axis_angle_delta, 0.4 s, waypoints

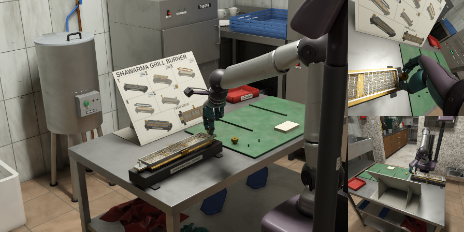R 537 4 91, -1 2 -100, 86 -50 -2, 32, tips 15 23 124, 23 70 126, 7 70 125, -10 40 66, -21 39 60. Base. Camera -659 1035 751, 75 -55 -36, -60 -80 -5

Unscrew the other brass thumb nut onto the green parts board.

position: 0.2 -0.1 0.2; rotation: -0.02 0.00 -1.00 55.6; gripper: 3.0; thumb: 0.0 -0.1 0.0; index: 0.0 -0.2 0.0; middle: 0.0 -0.1 0.0; ring: 0.0 0.0 -0.1; little: 0.0 0.0 0.0
base: 0.0 0.0 0.0
